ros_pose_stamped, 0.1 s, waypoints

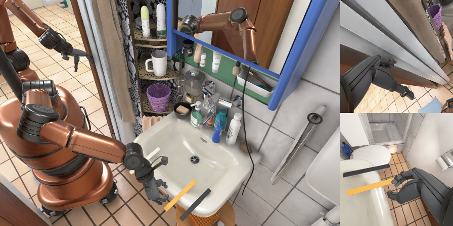R 174 -773 883, 61 -9 -79, -64 -64 -42, 20, tips 13 24 103, 19 56 104, 5 57 104, -9 34 55. L 296 -24 1031, 0 0 -100, -100 0 0, 81, tips 13 10 103, 18 -89 104, 3 -89 105, -11 -90 102. Camera -77 -1059 1680, 49 51 -71, 71 -70 0
right_pose: {position: {x: 0.1736, y: -0.7734, z: 0.8827}, orientation: {x: -0.851, y: 0.414, z: -0.310, w: 0.095}}
right_gripper: {position: 0.0202}
right_thumb: {thumb_x: 0.0132, thumb_y: 0.0235, thumb_z: 0.1029}
right_index: {index_x: 0.0193, index_y: 0.0559, index_z: 0.1044}
right_middle: {middle_x: 0.0051, middle_y: 0.0568, middle_z: 0.1037}
right_ring: {ring_x: -0.0085, ring_y: 0.0336, ring_z: 0.0546}
left_pose: {position: {x: 0.2964, y: -0.0242, z: 1.0308}, orientation: {x: -0.707, y: 0.707, z: 0.000, w: 0.000}}
left_gripper: {position: 0.0806}
left_thumb: {thumb_x: 0.0126, thumb_y: 0.0103, thumb_z: 0.1033}
left_index: {index_x: 0.0178, index_y: -0.0890, index_z: 0.1043}
left_middle: {middle_x: 0.0033, middle_y: -0.0895, middle_z: 0.1053}
left_ring: {ring_x: -0.0106, ring_y: -0.0901, ring_z: 0.1021}

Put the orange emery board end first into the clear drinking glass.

right_pose: {position: {x: 0.1586, y: -0.7646, z: 0.8767}, orientation: {x: -0.726, y: 0.579, z: -0.364, w: 0.067}}
right_gripper: {position: 0.0296}
right_thumb: {thumb_x: 0.0128, thumb_y: 0.0170, thumb_z: 0.1041}
right_index: {index_x: 0.0197, index_y: 0.0609, index_z: 0.1053}
right_middle: {middle_x: 0.0052, middle_y: 0.0605, middle_z: 0.1055}
right_ring: {ring_x: -0.0085, ring_y: 0.0345, ring_z: 0.0556}
left_pose: {position: {x: 0.2965, y: -0.0242, z: 1.0302}, orientation: {x: -0.707, y: 0.707, z: 0.000, w: 0.000}}
